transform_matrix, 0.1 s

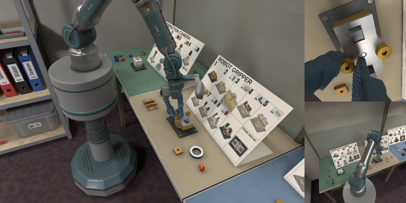R 338 -500 80, 5 -30 -95, 78 -59 22, 20. Base. Camera -59 -1055 706, 33 70 -63, 91 -42 0
matrix: 0.628 0.777 0.046 0.338 0.750 -0.589 -0.299 -0.500 -0.205 0.223 -0.953 0.080; gripper: 0.020
base: 0.000 0.000 0.000

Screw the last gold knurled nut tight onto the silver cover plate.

matrix: 0.796 0.604 -0.032 0.338 0.569 -0.765 -0.300 -0.504 -0.206 0.221 -0.953 0.079; gripper: 0.016
